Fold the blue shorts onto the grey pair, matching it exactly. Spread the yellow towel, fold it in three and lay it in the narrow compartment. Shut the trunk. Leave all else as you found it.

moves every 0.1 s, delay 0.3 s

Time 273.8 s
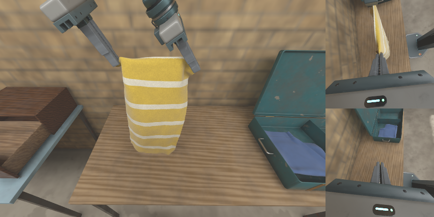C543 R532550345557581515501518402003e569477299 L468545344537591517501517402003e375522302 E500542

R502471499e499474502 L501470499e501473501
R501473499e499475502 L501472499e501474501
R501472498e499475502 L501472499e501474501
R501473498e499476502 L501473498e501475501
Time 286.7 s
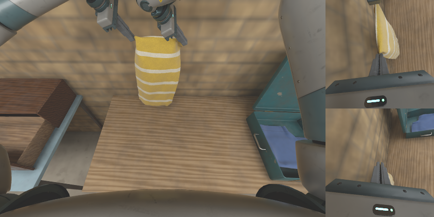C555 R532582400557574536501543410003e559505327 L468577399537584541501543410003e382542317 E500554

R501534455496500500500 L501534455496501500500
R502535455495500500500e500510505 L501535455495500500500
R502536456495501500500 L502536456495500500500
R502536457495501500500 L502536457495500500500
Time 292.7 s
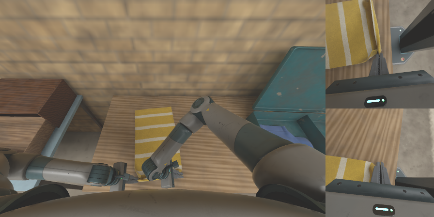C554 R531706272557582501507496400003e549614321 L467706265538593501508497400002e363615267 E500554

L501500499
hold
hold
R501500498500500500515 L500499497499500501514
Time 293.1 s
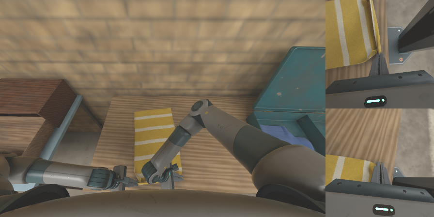C554 R531708270557582500507495400003e550615320 L467707263538593500509497400002e363616266 E500554

R502501496500500499517 L500500495499500501518
R502501494 L500500494
R501500494501500500510 L500500494500500500510
R501500493 L500500494
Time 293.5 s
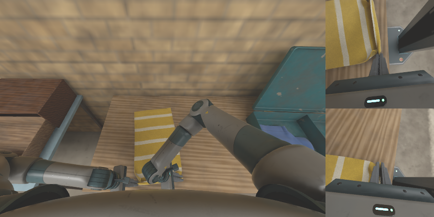C554 R531708269557582500507495400018e550615320 L467708263538593500509497400008e363616266 E500554

R501500493500500500500 L500500494
R502499491498500501500 L499499493499500501500
R502498490497500502500 L497498492497500502500
R503498489496500503500 L495497490496500503500
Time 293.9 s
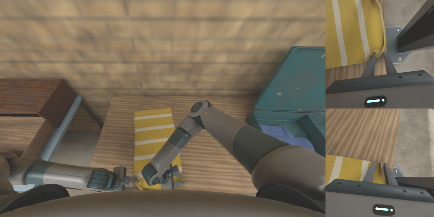C554 R532708268557582500507495400030e549617319 L467708261537593500509496400030e363616265 E500554

R503498488496500503500 L494497490495500503500e499495508
R503498487495500503500 L494498490495500503500
R503498487495500503500 L494498491495500502500
R503498487495500503500 L495498490495500502500
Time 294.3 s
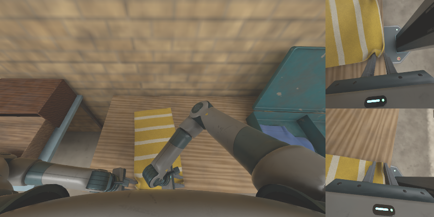C554 R532708265556583498507493401030e550617319 L466708259536593497509494401030e363616265 E500554

R503498488495500503500 L494497490495501502500
R503498488495501503500e513503499 L494497490495501503500
R503497489495501503505e517505498 L495497491496501503505
R503495493497501506500 L497495495497500504500
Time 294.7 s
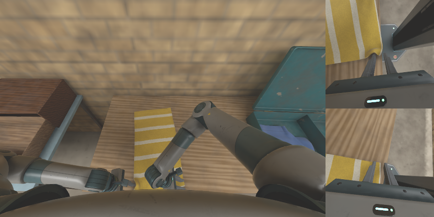C554 R533707261553584493508487401030e553617319 L464707256533594492509488401030e362614267 E500554

R503493499499500508500 L499492499499500505500
R504491504501501511500e529493506 L500490503501500506500
R503491506501501511500e534494505 L500490504501500507500
R503490506501501512500e538496502 L500490504501500507500
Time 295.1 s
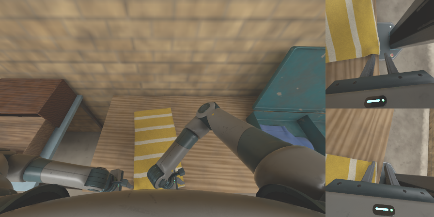C554 R533706258550586488508482402035e558618319 L462706253530594487509484402035e362613268 E500554

R503490506501501511504e538496500 L500490504501500507503
R503490506501501511500 L501489504501501507500
R503490506501501511500 L500489504502501507503
R503490506502501512500 L500490504502501507500
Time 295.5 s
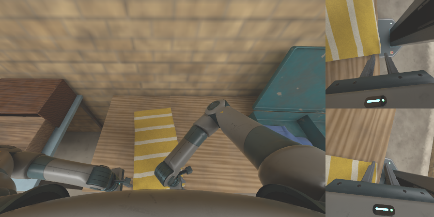C554 R534703259538592489509484402035e568616321 L461703254523596488510485402035e365615271 E500554

R503489506502501512504 L500490504502500506500
R503489505501501512500e536489499 L500490504501500506500
R503489505501501511500e540492495 L501489504501500507504
R503490505501501511500e543494491 L501489504501501507500
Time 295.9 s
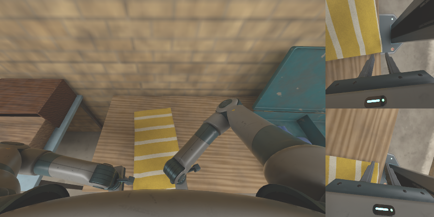C554 R535700262526596490510487401039e580614321 L461700256516598489510487401041e368617275 E500554

R503490506501501511500e542495488 L501489504501501507500
R502493504501500508500e531496491
R501495501501500505505e517498495 L500496501
R500498500
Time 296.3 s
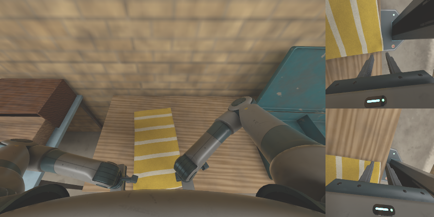C554 R535696264513599491510489401043e592611320 L461696258509599490511489401045e373620279 E500554

R500499499500500500497
hold
R500500499500500500500
hold
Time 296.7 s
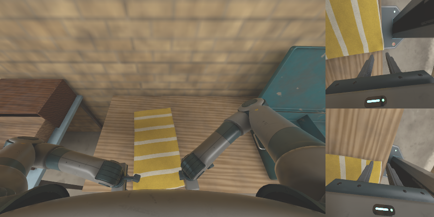C554 R535695265505599491511491401048e600610318 L460694259505599491511490401045e375621281 E500554

hold
hold
hold
hold
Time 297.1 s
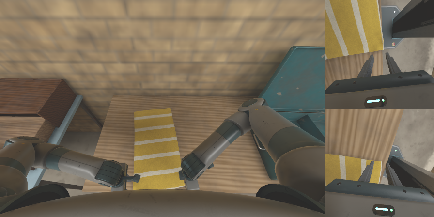C554 R536695265506599491511491401045e600610318 L461694259505599491510490401045e375621281 E500554

R500499500 L500500499
hold
hold
R500500499
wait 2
R499502498501500500500 L503502498501499501500
R497504497501500501505 L505504496502499501505
R495507496502500501500 L508507495
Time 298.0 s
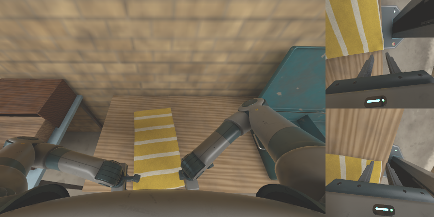C554 R535695265505599491511491401045e600610318 L460695259505599491510490401045e375621281 E500554

R494509495503500502500 L509508494503500501500
R493512495504500502500 L511511494504500502500
R492514495504500503500 L510513493504500502500
R493515496504499503500 L510514495504500502500
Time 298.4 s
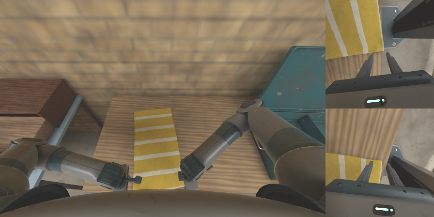C554 R534696264505600493511492401050e599612317 L462696258504600492511492401050e377623280 E500554

R493516497504499503500 L508515496504499502500
R494516498504499502500 L507516498504499502500
R495516499 L506516499503500502500
R497515499 L505516499502500501500
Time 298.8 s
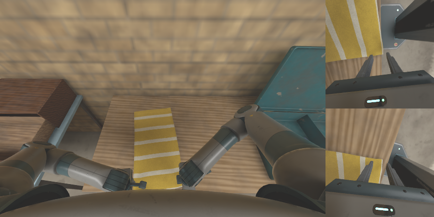C554 R532701263502600497511497401050e597617314 L465701256502600497511496401050e382629279 E500554

R498514499 L504515500
R499512499e499502498 L502513500
R499509499e499501499 L501510499
R499506499e499500500 L501506499
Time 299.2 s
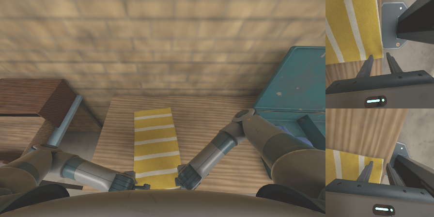C554 R530707263501600500512500401050e596621312 L467706256500600500512500401050e386633278 E500554

hold
hold
hold
hold
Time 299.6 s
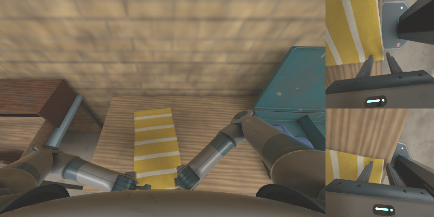C554 R529710263501600500512500401050e595622311 L468710256500600500512500401050e386634277 E500554

L500500499
R500501500 L500501499
R500502500 L500502499
R500503499 L500502499
L500502499
R501502499 L500502499
R501502499 L500502499
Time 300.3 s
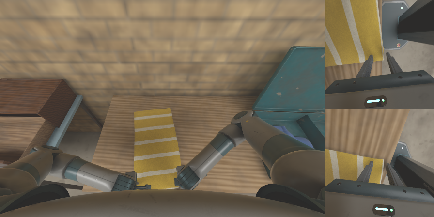C554 R529711263501600500512500401050e595622311 L468710256500600500512500401050e386634277 E500554

R501503499 L500502499
R501503499 L500502499
hold
hold
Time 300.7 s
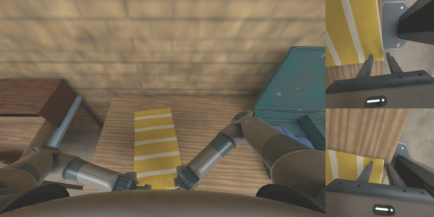C554 R529711263501600500512500401050e595622310 L468711256500600500512500401050e386634276 E500554

R501502499499501500494 L500501500500500500494
R501501500
R501501501499500500493 L500501501499500500490
R501501502 L500501502499500500490
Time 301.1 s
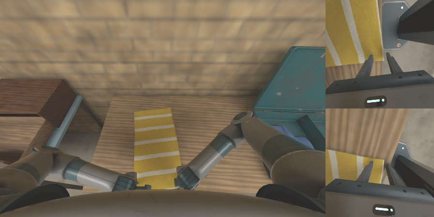C554 R529712263500600501512501401050e595623310 L468712256500600501512501401050e386634276 E500554

R500502503500500500492 L500501503499500500496
R500502503 L499501503
R500502503500500500494 L499501503500500500493
R500501504 L499501504
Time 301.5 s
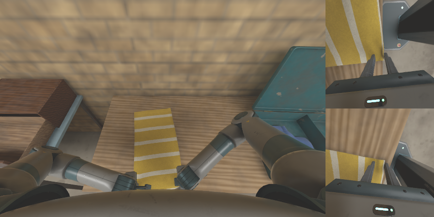C554 R529711264500600500512500401037e596622311 L467711257500600500512500401034e386634277 E500554

R500501503499500500494 L500501504500500500494
R500502504 L500501504
R501502503500500500494 L500501504500500500493
R501502504500500500500 L500501504
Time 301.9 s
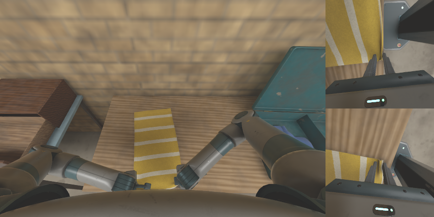C554 R529711265500600501512501401017e596621311 L467711258500600500512500401018e386633277 E500554

R501501503500500500496 L500502504500500500496
R500502504 L500501505
R500502504 L499501505
R500502505 L499501505
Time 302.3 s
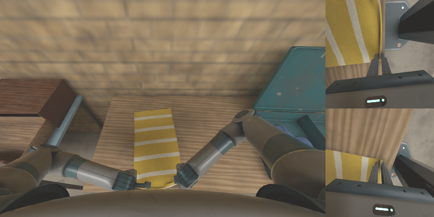C554 R529711266500600500512500401011e596621312 L467711259500600500512500401011e386633278 E500554

R501501505 L499501504
L500501503
R501502502
hold
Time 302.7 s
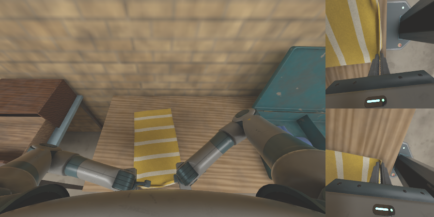C554 R529712267500600500512500401006e596620312 L467711260500600500512500401006e385632279 E500554

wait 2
R501498502 L500499503
R500495505 L499495505
R500492507 L499492507
R500489508 L499488508
